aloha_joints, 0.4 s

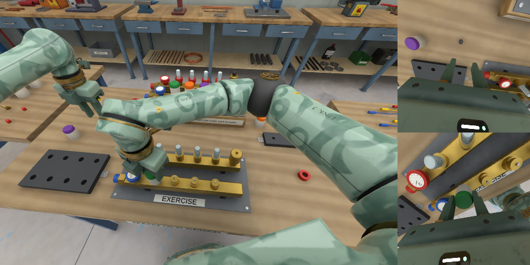R joints 87 2 -89 102 -136 113 102, 350 65 980, 0 0 -100, -64 -77 0, 39. L joints 91 31 -79 67 122 -117 -129, 594 235 1024, 1 1 -100, -40 -92 -1, 37. Torso joints 349. Base. Head -14 50. Camera 137 -18 1382, 62 -15 -77, -24 -97 0
[1.590, 0.536, -1.387, 1.171, 2.121, -2.050, -2.243, 0.33, 1.523, 0.036, -1.553, 1.775, -2.367, 1.972, 1.775, 0.35, 0.349, 0.000, 0.000, 0.000, -0.241, 0.871]

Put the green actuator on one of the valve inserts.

[1.590, 0.531, -1.386, 1.160, 2.120, -2.051, -2.251, 0.33, 1.502, 0.034, -1.569, 1.759, -2.379, 1.952, 1.774, 0.27, 0.349, 0.000, 0.000, 0.000, -0.240, 0.872]
